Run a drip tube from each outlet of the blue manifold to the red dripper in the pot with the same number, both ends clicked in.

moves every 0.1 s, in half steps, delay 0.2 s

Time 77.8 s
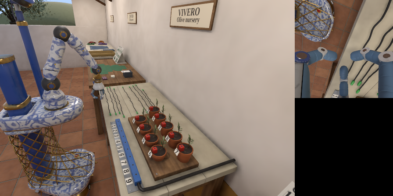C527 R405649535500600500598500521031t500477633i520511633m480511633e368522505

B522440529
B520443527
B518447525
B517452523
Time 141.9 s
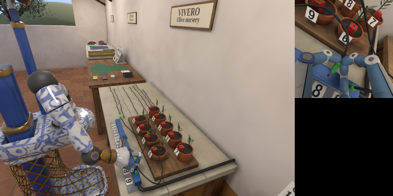C527 R494651383575551542549500413002t500486633i501502633m491506632e405555381

R499516497
R493512495t500513492i484490485m513492489
R489510494500500500500t500515490i482488482m515490486
R485508490t500517488i480487478m517489483
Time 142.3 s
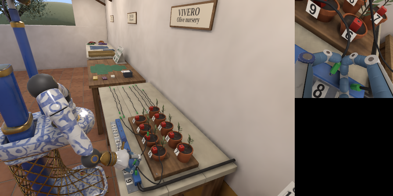C527 R493654383575552542549500413002t500486633i501502633m492506632e405557380

R479508488t500519485i478486474m520487479
R476508484t500521483i476485470m522486476
R474510484t500522481i474483467m524485473
R472516483
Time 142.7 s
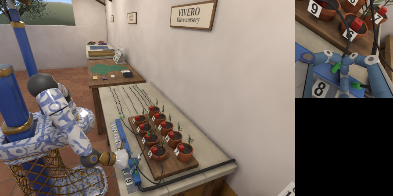C527 R492653383575551542549500413002t500487633i501502633m492506632e404556380

R476526484t500522482
R480538486
R483540489i474483468
R483538494
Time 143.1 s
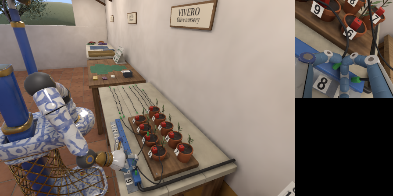C527 R490652382575550543549500413002t500487633i501503633m492506632e403556379

R504502495500500500500
hold
hold
Ri475486470m523487475
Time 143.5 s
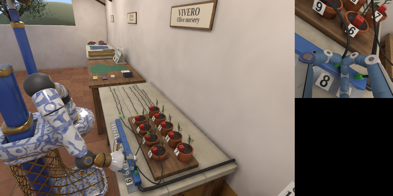C527 R489653381575551542549501413000t500488632i501499631m492504631e402556379

hold
hold
hold
hold
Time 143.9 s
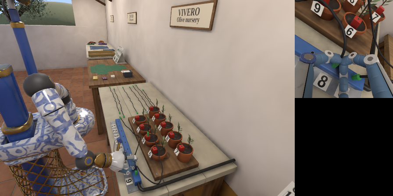C527 R489653381575550543549500413000t500488632i501499631m492504631e402556379

R500500500
R494498498
hold
hold
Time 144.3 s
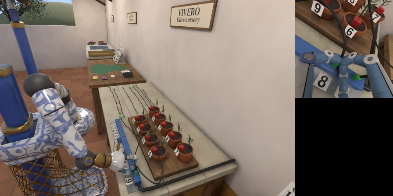C527 R489653381575550543549500413000t500488632i501499631m492504631e402556379

R500500500
R500504500
R500510500
R498516499
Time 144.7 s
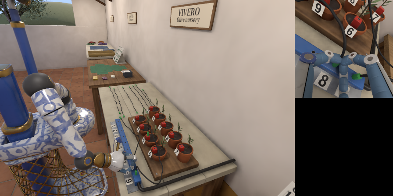C527 R489653381575550543549500413000t500488632i501499631m492504631e402556379

R498522499
R498526499
R501528498
R504528500
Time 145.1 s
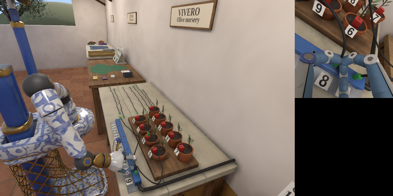C527 R488653381576549543549500413000t500489632i501500631m492504631e402557379

R503526499
R501526498
hold
hold
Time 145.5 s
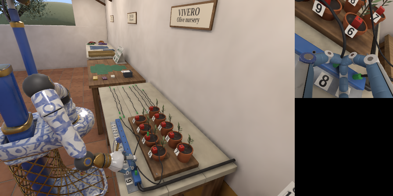C527 R488653381575550543550501413000t500489632i501500631m492504630e402557379

R501512496
R501498496
R501496498
hold
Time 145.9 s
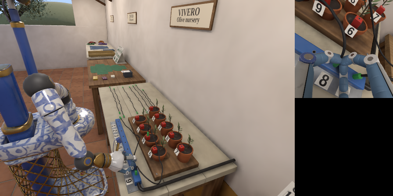C527 R488653381575551543549501413000t500488632i501499631m492504631e402556379

hold
R500504500
R500510500i475487471
R501506498t500514489i483491482m516491484
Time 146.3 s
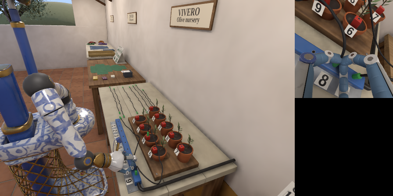C527 R488653381575550543549500413000t500489632i501500631m492504631e402556379

R499502497t500500498i502502496m501500496
R499500497t500490500i517511501m489507501
R497496497t500488501i520512502m488507502
R486488492t500489501i520512502m490506503
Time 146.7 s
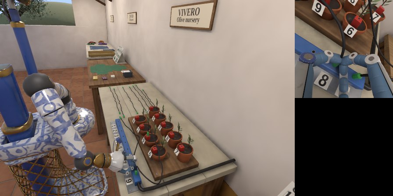C527 R488653381575550543549500413005t500485632i504503630m490506629e402556379

R478482490t500495500i509505501
R475470488t500499500i502501501
R474456490t500501500
R479434505501492503500t500502500i498499500
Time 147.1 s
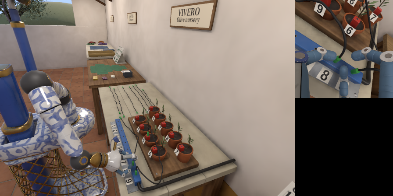C527 R484648379575550543549500413032t500475632i522512632m481511632e399552381

R488420525500482506500
R491432552497466514500
R487450574496448522500
R486474587489430528500
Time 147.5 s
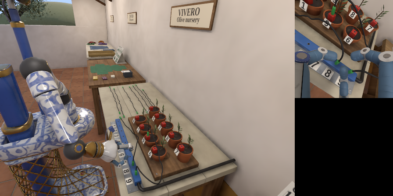C527 R480634385566555552561502420030t500477632i520512633m480511632e399541390

R487492589484416530500
R486498587479412528500
R486498587474412522500
R487498589471412515500
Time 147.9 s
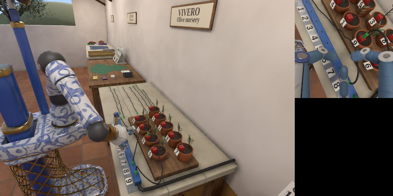C527 R476630404516571568593512466030t500477632i520512633m480511632e412539399

R487500589469414509500
R485498591468414501500
R482498592470414495500
R480498591473416487500
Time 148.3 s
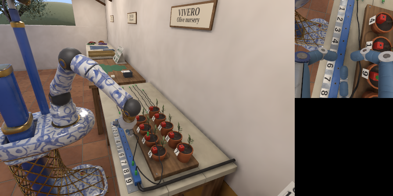C527 R471631423472585544595518526030t500477632i520512633m480511632e422536415

R480498591477418481500e482462570
R479496588481420476500e470462561
R477498588488420474500
R477498588495420473500
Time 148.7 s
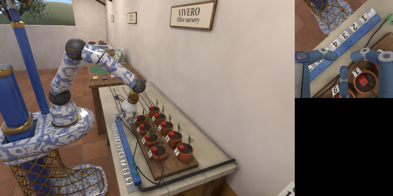C527 R467631442469595506564516575030t500477632i520512633m480511632e419528431

R478498586502422471500
R477498583510422474500
R477498583514420480500
R478498586514420486500
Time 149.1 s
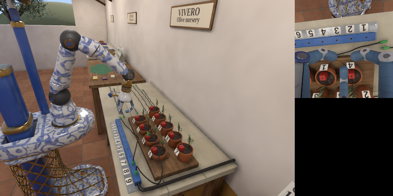C527 R463631461491599493511508599030t500477632i520512633m480511632e408521441

R477500588514418492500
R477506590510416497500
R478514592506418500500
R480536591504430501500
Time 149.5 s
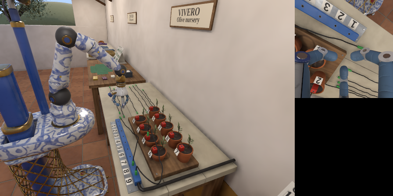C527 R458631481501600499449501586030t500477632i520512633m480511632e405520444

R482560581502444501500
R486576554500464500500
R493580529501484498500
R498562512503494499500
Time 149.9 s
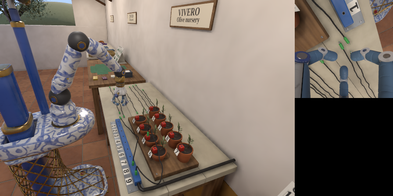C527 R454643498500600499417500556030t500477632i520512633m480511632e420527449

R497540503
R498518499
hold
R501500498
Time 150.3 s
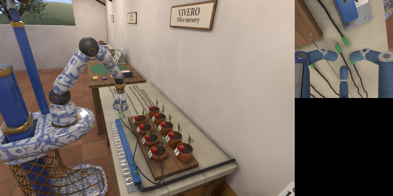C527 R454653500500600500416500554030t500477632i520512633m480511632e426531452

hold
R501502498
R501512492
R505526482498498499500e517512494
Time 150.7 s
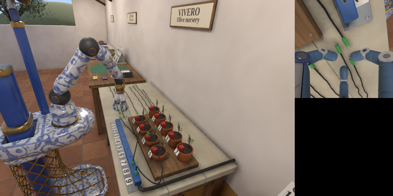C527 R454653500500600501416500554030t500477632i520512633m480511632e426531452

R504538478500496500500e523518496
R504544478500496500500e523520500
R502544484e522520509
R502538490
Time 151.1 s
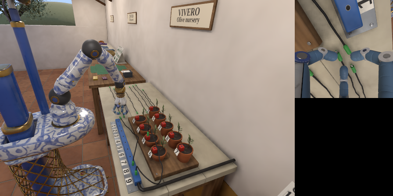C527 R455661495500600500415500552030t500477632i520512633m480511632e431535451

R501530496
R498524499
R493514495500496500500
R488504493500492500500
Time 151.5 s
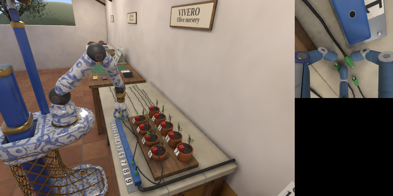C527 R455668494500600500415500552030t500477632i520512633m480511632e434539454

R491500495500494500500
R497500497
hold
hold
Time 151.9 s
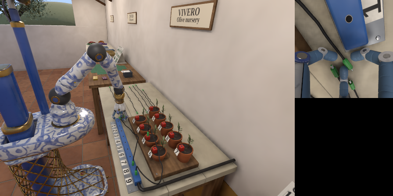C527 R453669493500600500412500548030t500477632i520512633m480511632e434538454

R503496503500498500500
R508496507500494500500
R505508504
R502520501
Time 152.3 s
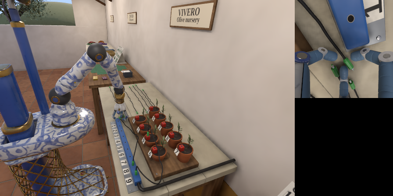C527 R454669494500600500411500547030t500477632i520512633m480511632e435539454

R500514500
Rt500501501i498499501m501499501
Rt500503501i497498501m503498501
hold
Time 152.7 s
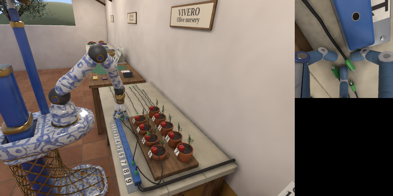C527 R454670494501600500411500546029t500478632i519511631m481511631e435540455

Rt500503501i497498501m503498501
Rt500503501i497498501m503498501
Ri497498501
Rt500503501i497498501m503498501
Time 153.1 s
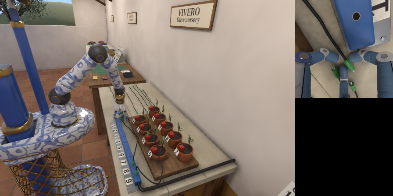C527 R454670494501600500411500546021t500481631i516509631m484509631e435540455

Rt500503501i501501501m499501501
Rt500503501
Rt500503501
hold
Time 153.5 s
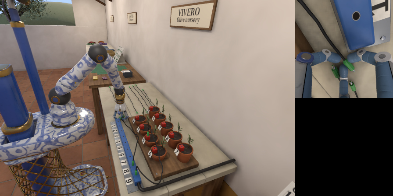C527 R454670494501600500411500546017t500485631i515508631m485509631e435540454

Rt500502502
Rt500503502
hold
Rt500502502
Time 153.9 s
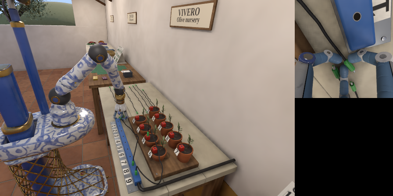C527 R454670494501600500411500546015t500488631i515509631m485509631e435540454

Rt500503502m498500502
hold
Rt500503502
Rt500503502
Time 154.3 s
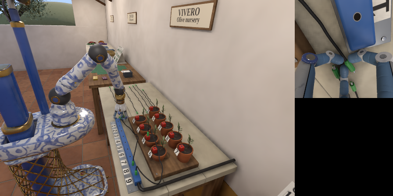C527 R454670494501600500411500546012t500492631i515509631m485509631e435540454

Rt500503502
Rt500503502
Rt500503502
Rt500503501
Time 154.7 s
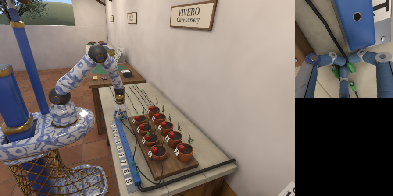C527 R454670494500600500411500546010t500497631i515509631m485509631e435540454

Rt500502498i496497498m504497498
Rt500506495i489493494m510493494
Rt500509492i485490490m515491490
Rt500508494m511493492
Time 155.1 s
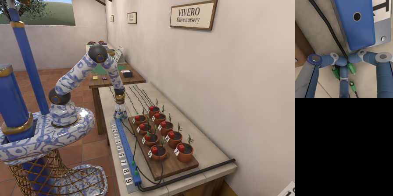C527 R454670494500600500411500546004t500499630i513509630m488507629e436540454

hold
Rt500509495
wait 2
R500488500m510495493
R500466500
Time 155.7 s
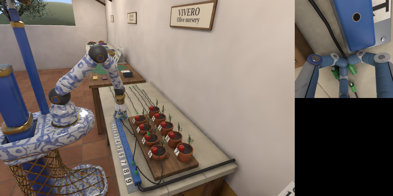C527 R454671494500600500411500546002t500500630i512509630m490505629e436540454

R494436498t500509493m511494492
R488412493t500508494i488491492m509495494
R480396486t500509494i487490491m510494493
R472386479t500510493i486490490m511494492
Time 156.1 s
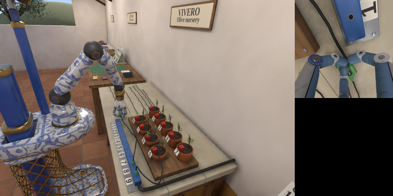C527 R453657493501600500411501546002t500500630i512509631m490505630e427532449

R472382468
R480382456500498500500
R491386445498496499500t500510492
R501394436494496498500
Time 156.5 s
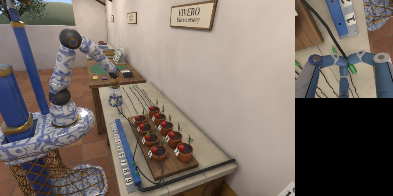C527 R447629484502600499411502545002t500500631i512509631m491506630e400518443

R513404428489496496500i486489489
R524410421486496492500
R533414414483496489500
R537420409481496488500
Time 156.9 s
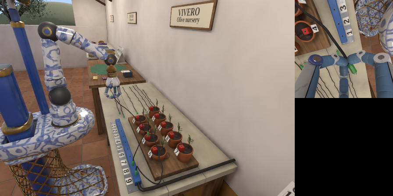C527 R450610470506600493410509543002t500500631i512509631m491506630e372516461

R541426409479496488500
R546428406478498485500
R553436405478498485500
R562444406480496486500e525496486
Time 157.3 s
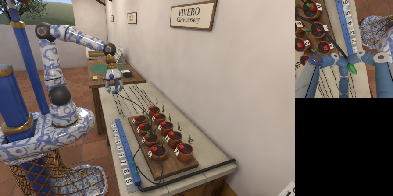C527 R459593450516596479410524538002t500500631i512509631m491506630e369517463

R570454405480496486500e536494477
R576464407479496483500
R584476408479496483500
R589486412479496483500
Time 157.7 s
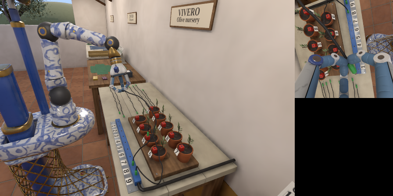C527 R474583429527590466412538530002t500500631i512509631m491506630e377515457

R593492413479498481500
R596496417481496482500
R597502419481496482500
R601510425479496481500
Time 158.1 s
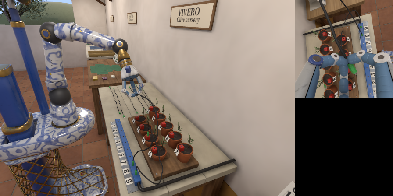C527 R496580408539580454417552521002t500500631i512509631m491506630e390516440

R606526442479496481500e579534438
R608544464479496481500e586542449
R602564496479496481500
R591580524481494482500
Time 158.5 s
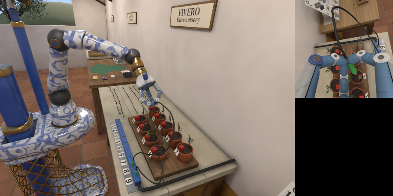C527 R517585396548569445423563512002t500500631i512509631m491506630e408524426

R578588547483494483500
R567590560484496485500
R561590566489498489500e585564519
R555588564493498491500e578568519
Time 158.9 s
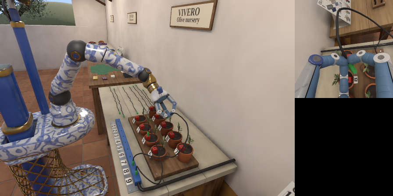C527 R535603405556556439430572502002t500500631i512509631m491506630e428535428

R544580549e563560520
R528568532497498497500e546548515
R513554516
R504538506t500507495i490492493m507496495
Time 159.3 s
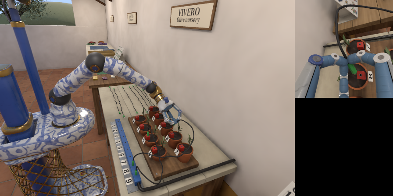C527 R544620415558552437433574499002t500500631i512509631m491506630e442548431

R501518503t500504498i494494497m503498498
R499506502
Rt500505497i493494496
Rm505498497
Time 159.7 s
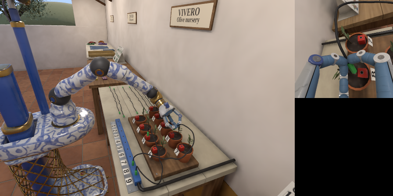C527 R545625416559551437433574498002t500500632i512509632m490506631e444551432

hold
hold
R497510492
R492522486t500508494i489492492m508495494
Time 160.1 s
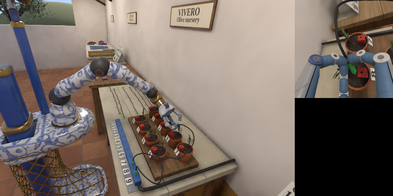C527 R545626416559551438433575498002t500500632i512509632m490506631e444551432

R495524490t500510492i487491490m510494492
R498522495i487490490m511494492
R501520498i487490490
R502520501
